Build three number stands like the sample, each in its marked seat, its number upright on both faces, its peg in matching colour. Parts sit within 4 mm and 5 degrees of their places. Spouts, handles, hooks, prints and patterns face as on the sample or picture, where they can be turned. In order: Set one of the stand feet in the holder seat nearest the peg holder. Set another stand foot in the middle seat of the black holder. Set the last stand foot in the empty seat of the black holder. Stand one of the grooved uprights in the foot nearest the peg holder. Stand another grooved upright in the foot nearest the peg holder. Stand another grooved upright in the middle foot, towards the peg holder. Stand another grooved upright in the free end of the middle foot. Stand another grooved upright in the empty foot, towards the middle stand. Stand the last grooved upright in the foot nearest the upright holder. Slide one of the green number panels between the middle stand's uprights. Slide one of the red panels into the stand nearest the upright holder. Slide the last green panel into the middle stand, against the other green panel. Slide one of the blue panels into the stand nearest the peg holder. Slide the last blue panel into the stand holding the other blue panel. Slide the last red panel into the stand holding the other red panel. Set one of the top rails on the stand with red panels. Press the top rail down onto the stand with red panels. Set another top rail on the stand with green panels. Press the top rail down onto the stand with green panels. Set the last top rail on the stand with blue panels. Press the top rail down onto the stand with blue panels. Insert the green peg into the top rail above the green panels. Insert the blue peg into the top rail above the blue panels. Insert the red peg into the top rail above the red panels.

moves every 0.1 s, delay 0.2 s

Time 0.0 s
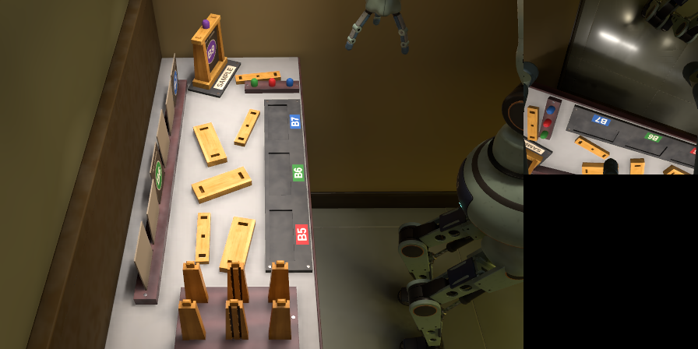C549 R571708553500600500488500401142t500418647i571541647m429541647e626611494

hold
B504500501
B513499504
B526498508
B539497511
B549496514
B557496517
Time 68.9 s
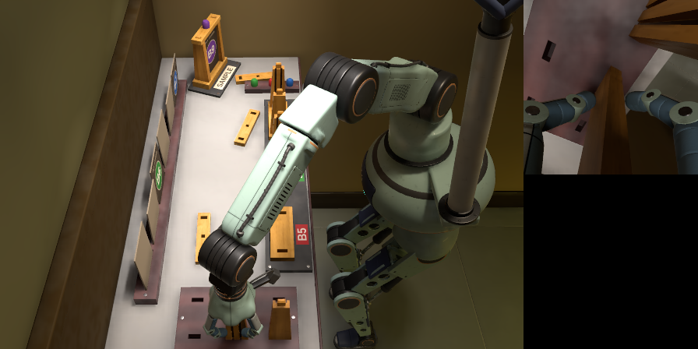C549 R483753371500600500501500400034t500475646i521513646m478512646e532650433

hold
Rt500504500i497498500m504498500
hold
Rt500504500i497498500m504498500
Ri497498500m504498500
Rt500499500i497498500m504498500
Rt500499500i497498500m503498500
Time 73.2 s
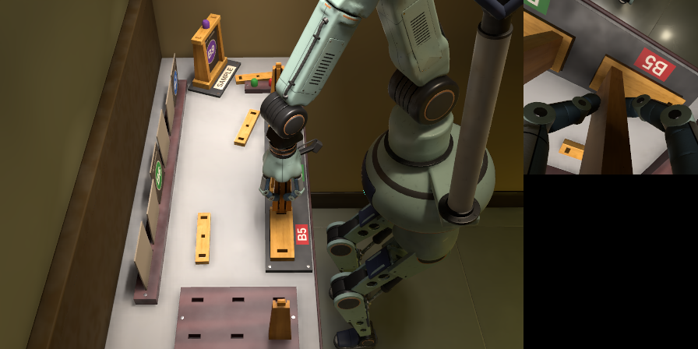C549 R508746452500600501499501400016t500480647i512508644m489509645e553614478

R500510501
R500510500
R500513500
R500516500
R501518500
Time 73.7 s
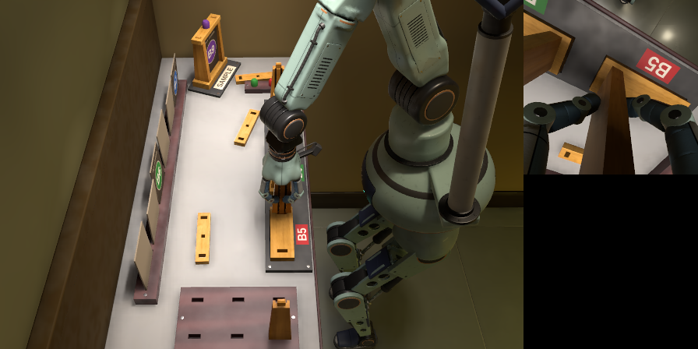C549 R507749452500600501499501400016t500480647i512508644m489509645e551615477

R501519500
hold
hold
R500511500
R500507500
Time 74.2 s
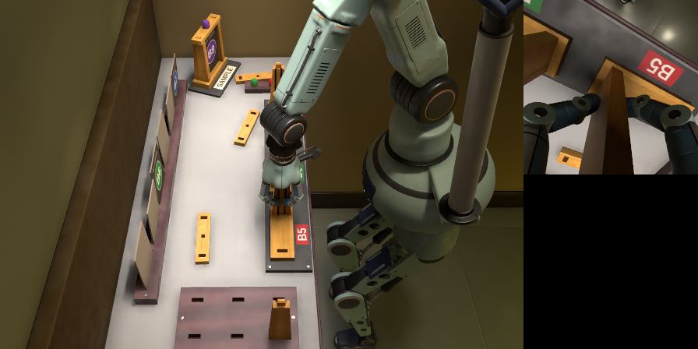C549 R507752452500600501499501400015t500480647i511508644m490508644e548616476

R501503500
R501500500
R500500500
hold
hold
R500501500t500504498i500498500m500498499
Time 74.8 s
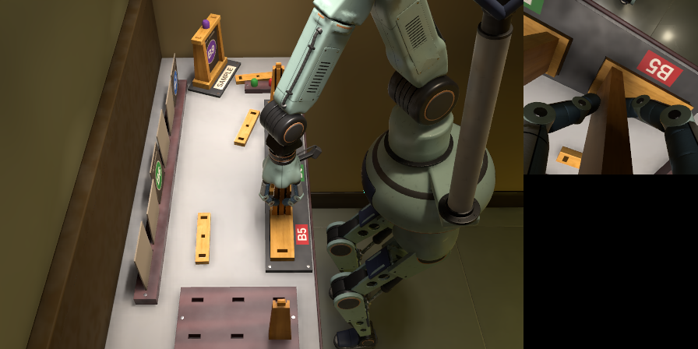C549 R508751452500600501499501400015t500480647i511508644m490508644e549616476

R500502500t500500499i504501501m495500501
R500501500t500496500i509503502m490503502
R500500500t500495500i510504502m489504502
R500496500i508504501m491504501
R500489500i504502501m496502501
R501476500
R501464500
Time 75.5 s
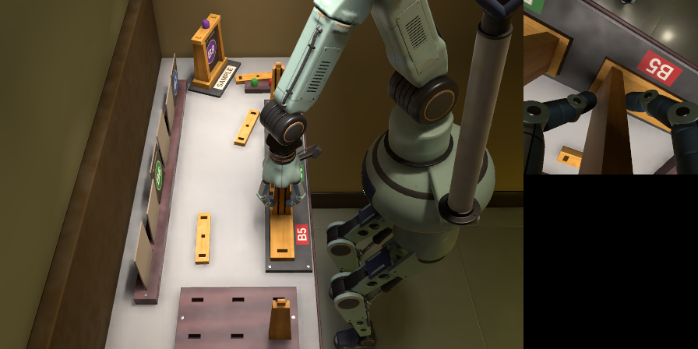C549 R508750452500600501499501400032t500475646i521512646m479512646e550615476

R500456500
R500453499
R500458495
R500466489
R499479474
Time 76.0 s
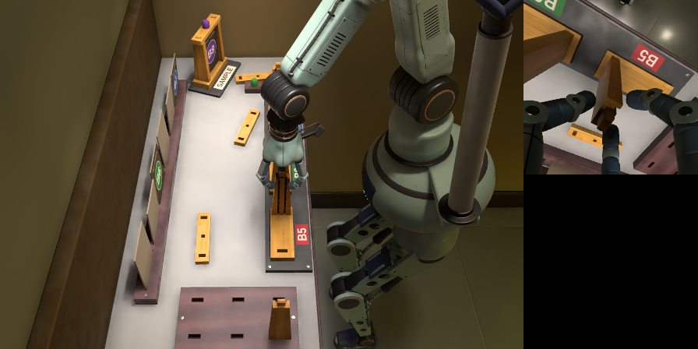C549 R508731452499600501499501400035t500475646i522513647m478513647e564609483

R499490459
R498498447
R498500439499499500500
R498501437
R499500436
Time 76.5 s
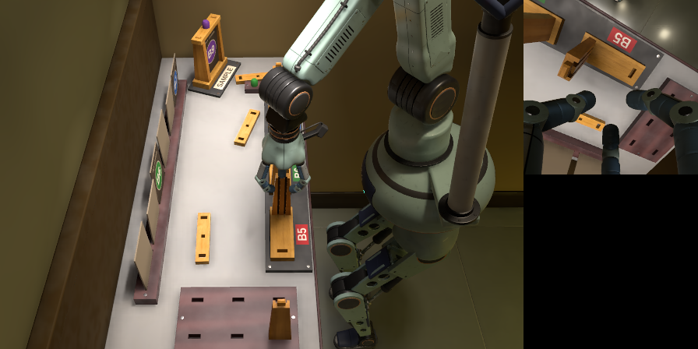C549 R507720435500600502499502400035t500475646i522513647m478513647e564610480

R498500435
R498501436499499500500
R498501435
R498501436
R498502445498499500500
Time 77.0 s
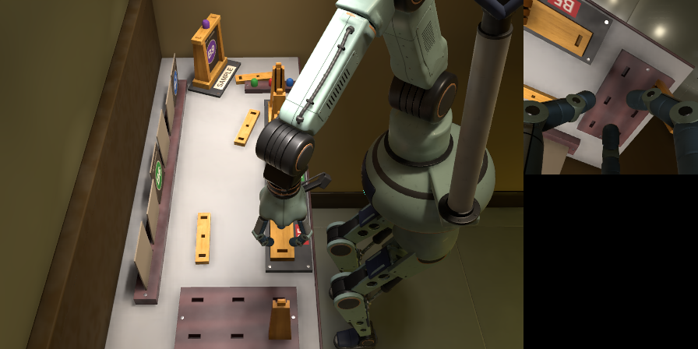C549 R507720400500600502500502400035t500475646i522513647m478513647e553617462

R499503453
R499509469
R499518484
R499529495
R500539499
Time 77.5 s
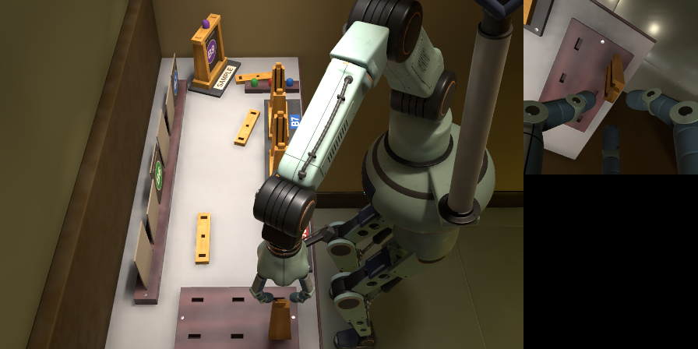C549 R506722373500600501501501400035t500475646i522513647m478513647e548629443

R500545500
R500547500
R500541500
R500530500
R501519501
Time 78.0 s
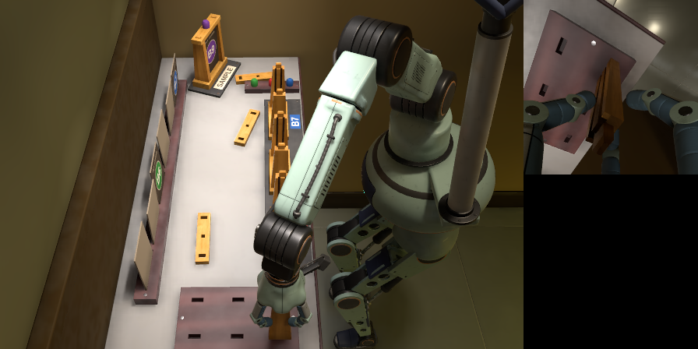C549 R506743371500600500501500400035t500475646i522513647m478513647e544636437

R501509500
R500503500
hold
hold
hold
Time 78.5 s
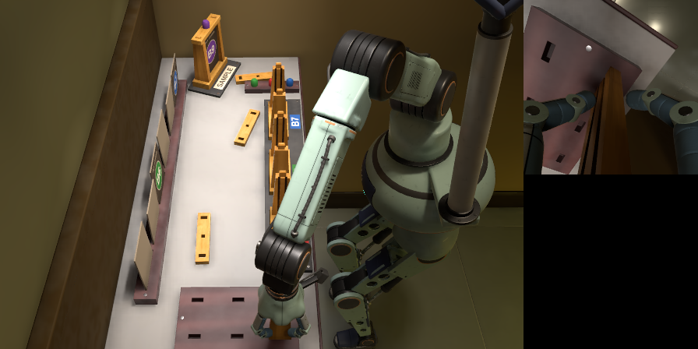C549 R506752372500600500501500400035t500475646i522513647m478513647e542640434

Rt500505500i495497500m505497500
hold
Rt500505500i495497500m505497500
Rt500501500i495497500m505497500
Rt500502499i497498498m504498498
Rt500505497i494497496m506496496
R500497500
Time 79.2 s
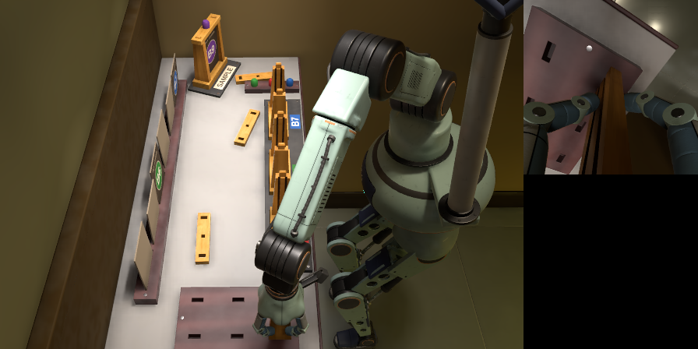C549 R506752372500600500501500400024t500479647i517510647m483510647e542640434

R500490500t500506498i496497498m504497498
R500483503i498497499m502497499
R500478508t500506498i499497500
R501480520i500497500m500497500
R502489535
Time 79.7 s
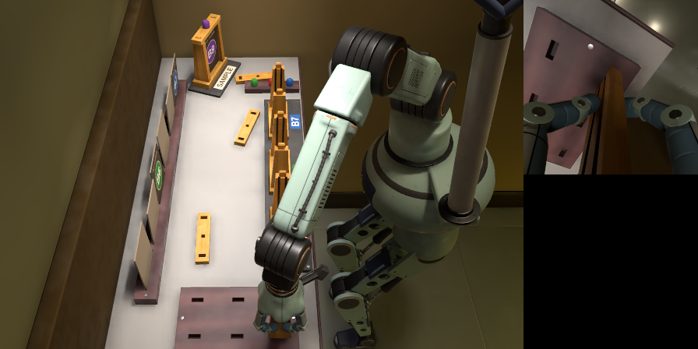C549 R506749372500600500501500400016t500480646i512508644m488508644e543638436

R502496549
R502499559
R502500564t500507497i501496499m500496499
R503500565
R503500558501501499500
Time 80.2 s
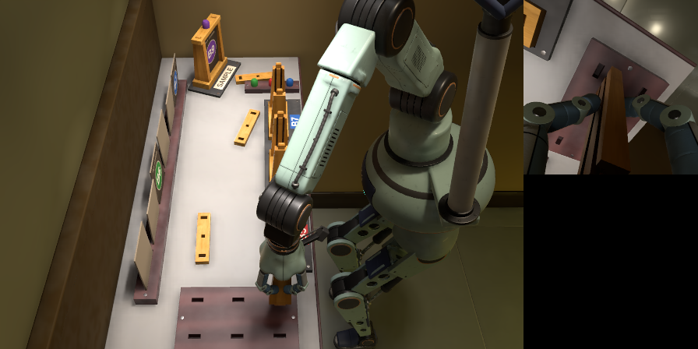C549 R507743392499600499502499400017t500480646i512509645m488509645e545626450

R503502551
R502504536
R500506520
R500507508
R500505503
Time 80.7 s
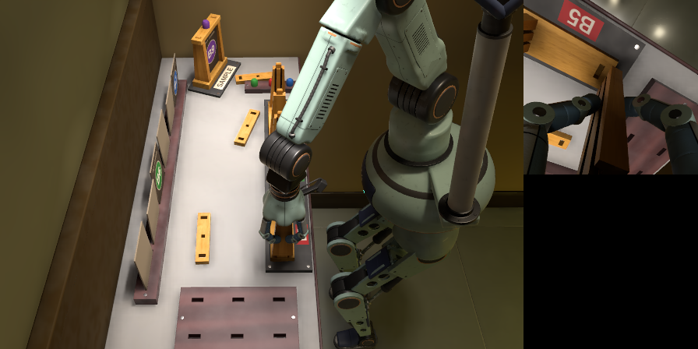C549 R508744421500600499501499400017t500480646i512508644m488508645e549618466

R500503500501500500500t500506498i501496501m499496500
hold
R500502499
hold
hold
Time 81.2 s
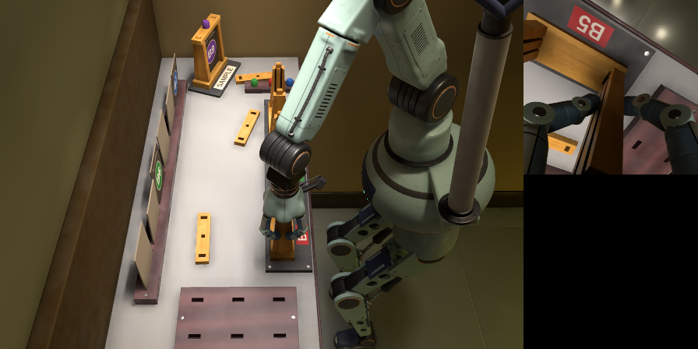C549 R508746424500600500501500400017t500480646i513508645m488508645e549618466

R500498499505500500500
R500496498508500500500
R500498498506500500500
R500501499
hold
